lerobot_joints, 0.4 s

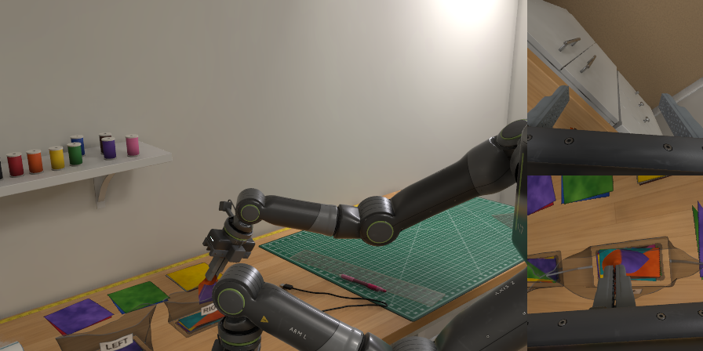R joints 57 9 47 5 -73 -124, 793 -227 1016, 49 -5 -87, -67 -66 -34, 2. L joints 49 11 69 14 -116 8, 641 235 1015, 0 0 -100, 0 100 0, 110. Torso joints 825. Camera 491 1026 1648, 13 -95 -29, -99 -13 -3
{"right_j1.pos": 57.0, "right_j2.pos": 9.3, "right_j3.pos": 46.7, "right_j4.pos": 5.1, "right_j5.pos": -73.3, "right_j6.pos": -123.6, "right_grip.pos": 2, "left_j1.pos": 48.5, "left_j2.pos": 11.3, "left_j3.pos": 68.9, "left_j4.pos": 13.7, "left_j5.pos": -116.0, "left_j6.pos": 8.4, "left_grip.pos": 100, "t1.pos": 825.1}

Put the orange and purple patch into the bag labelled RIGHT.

{"right_j1.pos": 61.0, "right_j2.pos": 9.8, "right_j3.pos": 29.2, "right_j4.pos": 7.1, "right_j5.pos": -60.7, "right_j6.pos": -125.5, "right_grip.pos": 1, "left_j1.pos": 48.5, "left_j2.pos": 11.3, "left_j3.pos": 69.0, "left_j4.pos": 13.7, "left_j5.pos": -116.0, "left_j6.pos": 8.4, "left_grip.pos": 100, "t1.pos": 825.1}
